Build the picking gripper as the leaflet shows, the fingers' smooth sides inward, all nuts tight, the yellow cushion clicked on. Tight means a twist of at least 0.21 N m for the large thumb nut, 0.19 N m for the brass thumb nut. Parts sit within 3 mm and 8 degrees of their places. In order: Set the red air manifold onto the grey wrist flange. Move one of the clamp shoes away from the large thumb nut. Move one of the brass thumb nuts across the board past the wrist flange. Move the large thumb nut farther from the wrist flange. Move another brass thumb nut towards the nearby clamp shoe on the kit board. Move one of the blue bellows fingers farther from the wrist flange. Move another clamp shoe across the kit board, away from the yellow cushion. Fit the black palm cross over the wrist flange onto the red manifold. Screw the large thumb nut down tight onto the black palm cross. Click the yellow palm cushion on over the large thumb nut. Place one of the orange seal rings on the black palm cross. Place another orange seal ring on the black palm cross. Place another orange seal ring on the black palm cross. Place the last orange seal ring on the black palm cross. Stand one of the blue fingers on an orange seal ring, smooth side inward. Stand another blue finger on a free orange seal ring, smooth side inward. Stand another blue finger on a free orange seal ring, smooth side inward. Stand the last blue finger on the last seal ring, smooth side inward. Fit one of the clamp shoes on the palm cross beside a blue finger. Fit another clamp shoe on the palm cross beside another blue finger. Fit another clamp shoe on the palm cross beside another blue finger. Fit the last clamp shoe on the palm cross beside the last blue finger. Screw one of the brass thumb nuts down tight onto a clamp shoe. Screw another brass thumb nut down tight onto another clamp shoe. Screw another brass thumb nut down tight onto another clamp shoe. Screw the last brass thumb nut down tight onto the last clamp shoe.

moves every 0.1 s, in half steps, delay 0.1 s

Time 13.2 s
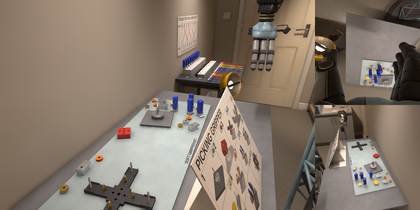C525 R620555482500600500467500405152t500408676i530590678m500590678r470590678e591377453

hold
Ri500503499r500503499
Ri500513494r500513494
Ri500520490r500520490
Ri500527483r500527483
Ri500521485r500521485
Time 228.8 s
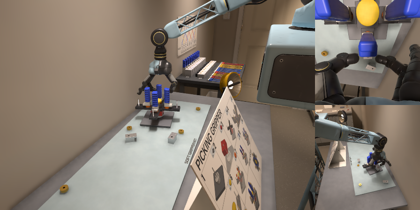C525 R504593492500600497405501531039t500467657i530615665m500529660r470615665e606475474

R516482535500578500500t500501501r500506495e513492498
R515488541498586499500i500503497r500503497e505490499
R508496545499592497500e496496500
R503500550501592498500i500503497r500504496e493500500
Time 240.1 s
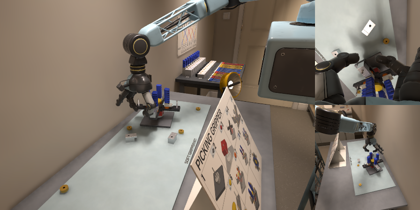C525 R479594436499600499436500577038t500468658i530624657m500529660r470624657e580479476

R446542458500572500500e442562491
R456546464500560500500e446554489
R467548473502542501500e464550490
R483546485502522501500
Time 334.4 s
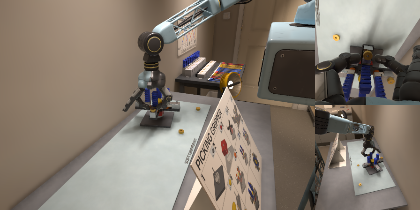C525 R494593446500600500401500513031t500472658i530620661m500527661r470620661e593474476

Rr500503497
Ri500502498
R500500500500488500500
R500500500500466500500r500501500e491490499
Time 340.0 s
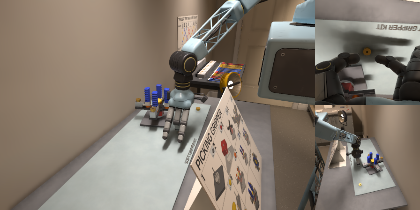C525 R524612437500600500460500408035t500470658i530621660m500528660r470625657e608473474

R498548503e489538503
R499530502e493524500
Re499510502
Rt500503501i500504497m500499501
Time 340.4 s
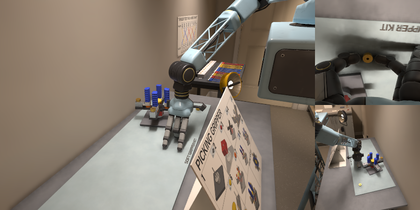C525 R524621437500600500461500408035t500470657i530621660m500528659r470625657e606480475

Rt500506501m500496501
hold
Rm500496500
Rm500495500
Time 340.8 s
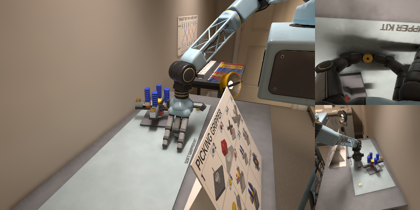C525 R524621437500600500461500408028t500474658i530624658m500525660r470625657e606480475

Rt500502500
Rm500496500
Rt500499500m500501500
Ri500498501m500498500r500499501
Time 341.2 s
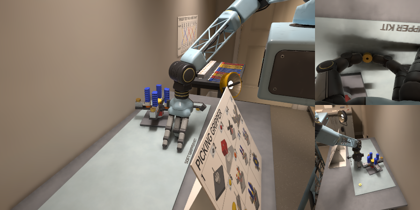C525 R524621437500600500461500408022t500476657i530625657m500521660r470625657e606480475

Rt500501499i500493506m500496498r500495504
R500500500i500493506m500496499r500492507
R500486500t500502500i500492506m500496499r500493506
R500468500i500492506r500492506
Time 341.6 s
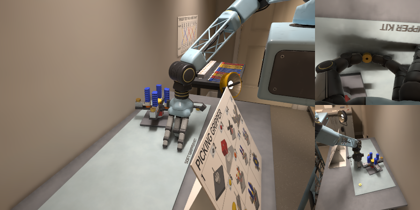C525 R524621437500600500461500408021t500476657i530620661m500520659r470620661e606481475

R500450500t500503500i500492506r500493505e504458498
R500440500t500503499i500492505m500496499r500495503e509450496
R502432501i500492505r500494504e513446494
R499428502t500503499i500492505r500493504e511438493
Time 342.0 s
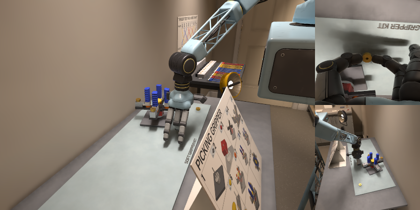C525 R524611437500600500461500408020t500476657i530609669m500520660r470611668e607473474

R499428513500496500500i500492504m500495498r500493504e511434490
R497430528500492500500e514432488
R496438546498488499500r500495503e511436486
R495446560498486499500e511442486
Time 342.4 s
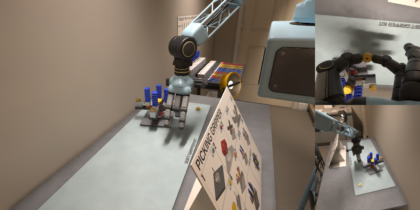C525 R524596441500600500465500406020t500476657i530600673m500520660r470604672e610460472

R495456567500484500500e513454487
R497464568500484500500e512464488
R495472567500484500500e510476492
R493478566500484500500e509484493
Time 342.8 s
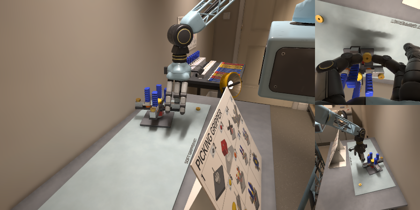C525 R523587455500600500475500403020t500476657i530600673m500520660r470601674e613449469

R496484554502488501500e508492495
R500488539502492501500e509496496
R499492521
R499498506501498498500
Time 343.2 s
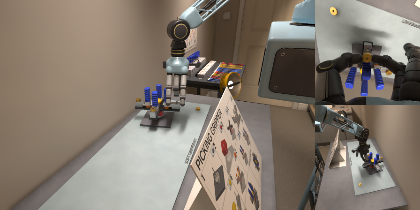C525 R522584465500600500483500401020t500476657i530600673m500520660r470601674e615447468

hold
hold
R499512497
R499526495
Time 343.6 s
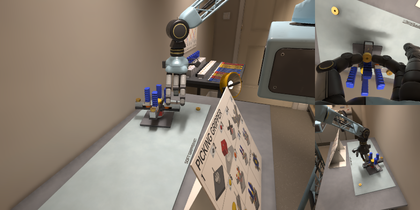C525 R522584465501600500484500401020t500476657i530600673m500520660r470601674e614447468

R497536493
R499534495501500503500e496526507
R499526495e501526505
R500520496e500520504
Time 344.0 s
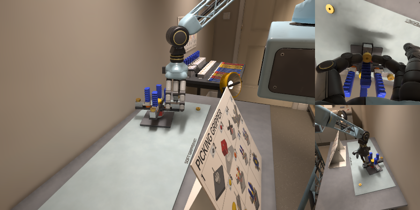C525 R521591464500600500484500401020t500476657i530600673m500520660r470601674e612451470

R501516498e498514503
R500516500e493512503
R500512500e496510502
R500508500e495508501
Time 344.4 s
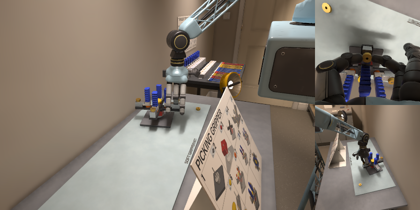C525 R522595464500600500484500401020t500476657i530600673m500520660r470601674e612454471

Re500504500
hold
hold
hold
Rt500501500m500498499
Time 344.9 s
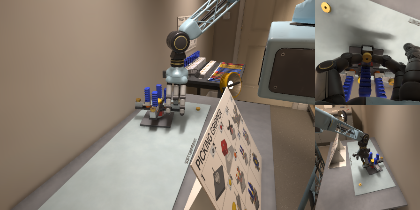C525 R522595464499600500484500401021t500476658i530600673m500520660r470601674e612455471

Rt500501500m500499500
Rt500499500m500501500
hold
R500500500t500498500m500501500
R502500501m500501500
R516500500t500498500m500502500
R528500500
R525500508t500499500i500505498m500502500r500504498
R507500516i500513493r500514491e505504499
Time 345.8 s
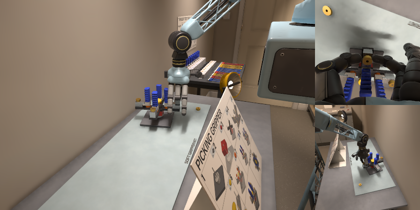C525 R524595464499600500484500401025t500474657i530600673m500522660r470601674e614454470

R473502519i500515490r500516490e480512507
R447500510i500515490r500515490e458516512
R450500494501500498500e453510512
R478500475r500503497e475504506
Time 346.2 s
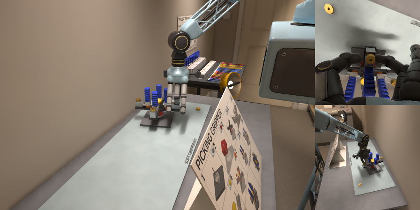C525 R521595466499600500484500401031t500473657i530616664m500528661r470617663e612455471

R523500469i500502498r500504496e514494497
R551498481i500503498e544488489
R546500509t500501500i500503497r500508493
R521500527t500503500
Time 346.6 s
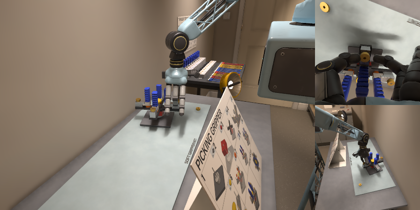C525 R523595462500600501484501401029t500471658i530622660m500524660r470617663e613455471

R477500531t500502500i500502498r500505496
R449500516t500501500i500505496r500504496e461514511
R451500492500500500500r500502498
R479500473i500502498
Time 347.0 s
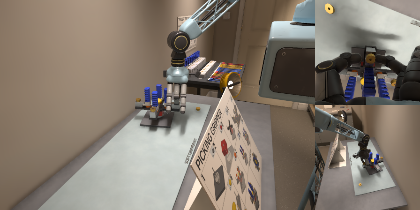C525 R521595466500600500484500401031t500474658i530622659m500528661r470623658e611455471

R523500469
R551498481e544490489
R549500508
R522500525
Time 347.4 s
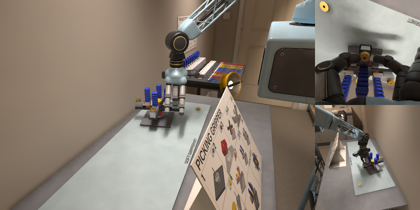C525 R522595462500600501484501401029t500471659i530624657m500524660r470624657e612454471

R477500531
R448502518i500501499e458514512
R450500494e461514511
R479500473e481506505
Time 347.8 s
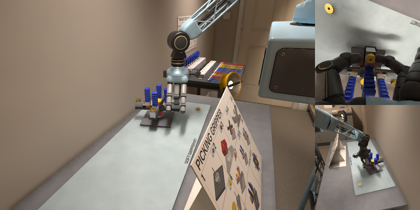C525 R521595466500600500484500401031t500474658i530624657m500528661r470624657e611455471

R523498469e512494496
R552498482e539488489
R549500508e544490489
R522500525
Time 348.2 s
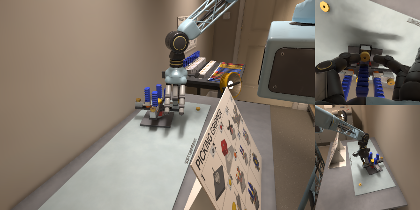C525 R522595462500600501484501401029t500472659i530625657m500524660r470624657e612454471

R477500531
R448500518e461512511
R450500494
R479500473
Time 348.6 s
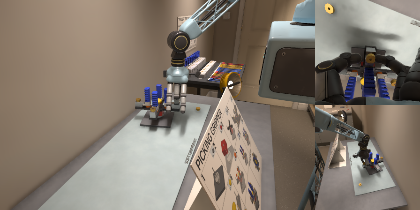C525 R521595466500600500484500401031t500474658i530625657m500528661r470624657e611455471

R523500469
R551498481e544490489
R549500508
R522502525
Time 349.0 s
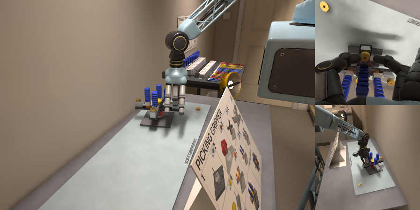C525 R522595462500600501484501401029t500472659i530625657m500524660r470624657e612454471

R477500531
R449500516e461514511
R450500494e461514511
R479502473e478506506
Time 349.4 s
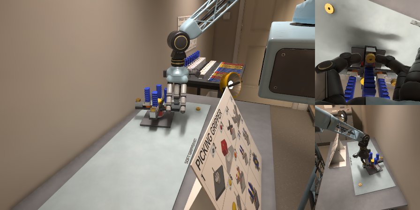C525 R521595466500600500484500401031t500474658i530625657m500528661r470624657e611454471

R523500469e516494496
R552498482e539488489
R549498508e544490489
R522500525
